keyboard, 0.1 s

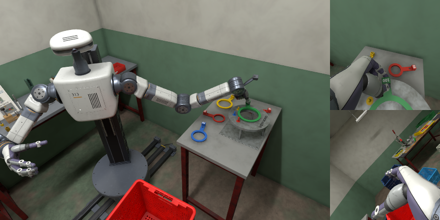R -489 540 466, 99 7 16, 16 -7 -98, 96, tips 15 -12 123, 21 106 124, 4 106 125, -13 107 122, -28 104 102. L 447 749 984, 53 84 -11, -2 -12 -99, 4, tips 11 -32 124, 16 -59 125, 6 -45 63, -10 -41 57, -20 -38 54. Base. Camera 1653, -4 62 78, 100 7 0

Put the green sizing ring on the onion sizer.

L> f3 x4
